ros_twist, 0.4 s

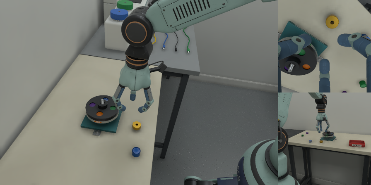R 450 -45 105, 1 0 -100, -15 99 0, 46, tips 0 -31 146, 27 15 147, -27 15 146. Camera 392 411 547, 7 -76 -65, -98 -16 8

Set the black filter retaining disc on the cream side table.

twist: {linear: {x: 0.074, y: -0.010, z: 0.025}, angular: {x: 0.01, y: 0.02, z: -0.65}}
gripper: {position: 0.046}
thumb: {thumb_x: 0.000, thumb_y: 0.000, thumb_z: 0.000}
index: {index_x: 0.000, index_y: 0.000, index_z: 0.000}
middle: {middle_x: 0.000, middle_y: 0.000, middle_z: 0.000}
